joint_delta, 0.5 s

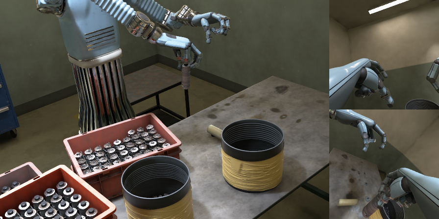R joints 115 30 -132 84 -133 -8 -98, 582 91 1195, 0 0 -100, 57 82 0, 25, tips 17 66 128, 26 105 127, 6 108 128, -10 65 57, -22 63 51. L joints 0 47 1 123 11 -34 64, 548 285 1249, 59 -37 -71, -80 -25 -54, 65, tips 16 -48 128, 25 -130 127, 7 -129 127, -9 -63 72, -21 -61 62. Torso joints 608. Camera 1718 -819 1793, -72 50 -47, 61 79 -10

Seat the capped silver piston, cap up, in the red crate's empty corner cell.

R363703627671426656402485t501514497i498491498m501488496r500500500l500500501 L497653445454545683425499t500500500i500500500m500500500r500500500l501500500
